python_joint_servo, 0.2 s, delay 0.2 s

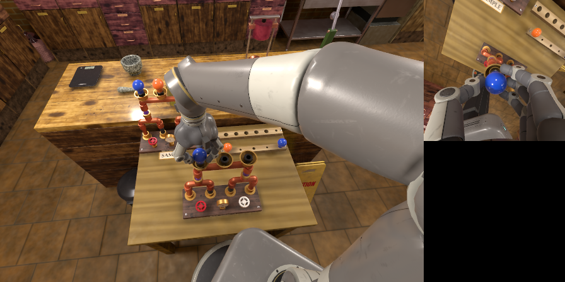R joints -24 8 45 114 -26 71 78, 245 401 392, 0 0 -100, 90 -44 0, 41, tips 0 -30 175, 30 20 176, 0 34 179, -30 21 176. Torso joints 844. Base. Head 32 55. Camera 1 196 922, 48 30 -82, 53 -85 0
arm.servo_j([-0.414, 0.145, 0.782, 1.988, -0.462, 1.239, 1.365])
arm.gripper.move(0.041)
arm.move_thumb(0.000, -0.030, 0.175)
arm.move_index(0.030, 0.020, 0.176)
arm.move_middle(0.000, 0.034, 0.179)
arm.move_ring(-0.030, 0.021, 0.176)
torso.move(0.844)
base.move(0.000, 0.000, 0.000)
head.move(0.563, 0.965)

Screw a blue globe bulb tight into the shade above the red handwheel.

arm.servo_j([-0.447, 0.145, 0.747, 1.984, -0.454, 1.235, 1.641])
arm.gripper.move(0.027)
arm.move_thumb(0.000, -0.015, 0.170)
arm.move_middle(0.000, 0.016, 0.174)
arm.move_ring(-0.030, 0.020, 0.176)
head.move(0.561, 0.965)
